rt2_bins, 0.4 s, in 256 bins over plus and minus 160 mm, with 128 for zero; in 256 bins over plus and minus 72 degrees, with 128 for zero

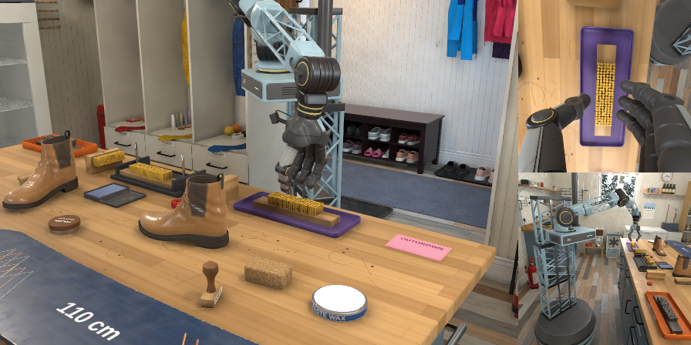R 246 812 100, 13 -18 -97, -79 -62 1, 48, tips 0 -37 175, 30 35 179, 0 35 178, -30 34 178. Base. Camera 648 2029 530, -23 -92 -31, -97 25 -1

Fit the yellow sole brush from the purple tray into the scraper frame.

0 125 128 108 128 128 128 173 128 127 128 128 128 128 128 128 128 128 128 128 128 128 128
